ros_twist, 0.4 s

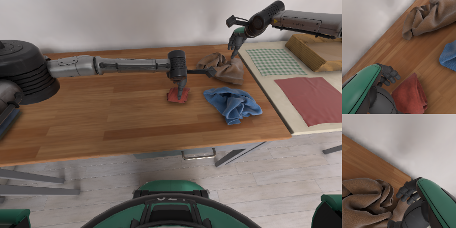R 730 -299 919, 8 -1 -100, 99 -8 9, 50, tips 15 15 125, 21 79 125, 4 79 125, -13 80 122, -28 82 110. L 540 -41 853, 0 1 -100, -100 10 0, 76, tips 15 -1 124, 22 -93 125, 4 -93 125, -13 -93 122, -28 -94 107. Base. Head 0 49. Camera 138 0 1265, 55 0 -84, 0 -100 0

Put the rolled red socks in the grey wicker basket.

right_twist: {linear: {x: 0.000, y: 0.000, z: 0.000}, angular: {x: 0.00, y: 0.00, z: 0.00}}
right_gripper: {position: 0.050}
right_thumb: {thumb_x: 0.000, thumb_y: 0.000, thumb_z: 0.000}
right_index: {index_x: 0.000, index_y: 0.000, index_z: 0.000}
right_middle: {middle_x: 0.000, middle_y: 0.000, middle_z: 0.000}
right_ring: {ring_x: 0.000, ring_y: 0.000, ring_z: 0.000}
right_little: {little_x: 0.000, little_y: 0.000, little_z: 0.000}
left_twist: {linear: {x: -0.011, y: 0.002, z: 0.001}, angular: {x: 0.00, y: -0.02, z: -0.01}}
left_gripper: {position: 0.096}
left_thumb: {thumb_x: 0.000, thumb_y: 0.020, thumb_z: -0.002}
left_index: {index_x: 0.000, index_y: -0.018, index_z: -0.002}
left_middle: {middle_x: 0.000, middle_y: -0.020, middle_z: 0.000}
left_ring: {ring_x: 0.000, ring_y: -0.018, ring_z: 0.000}
left_little: {little_x: 0.000, little_y: -0.016, little_z: -0.009}
cmd_vel: {linear: {x: 0.000, y: 0.000}, angular: {z: 0.000}}
head: {pan: 0.00, tilt: 0.00}
